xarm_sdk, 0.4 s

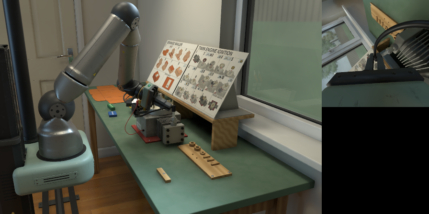R 483 110 181, 66 -65 -38, -1 50 -87, 9. Base. Camera 41 -996 539, 33 90 -29, 94 -35 0
arm.set_servo_cartesian([482.7, 110.4, 180.8, -113.6, 19.0, -142.3])
arm.set_gripper_position(68)
base.move(0.0, 0.0, 0.0)

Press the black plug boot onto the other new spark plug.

arm.set_servo_cartesian([485.1, 112.3, 179.6, -113.6, 18.8, -142.5])
arm.set_gripper_position(3)
base.move(0.0, 0.1, 0.0)
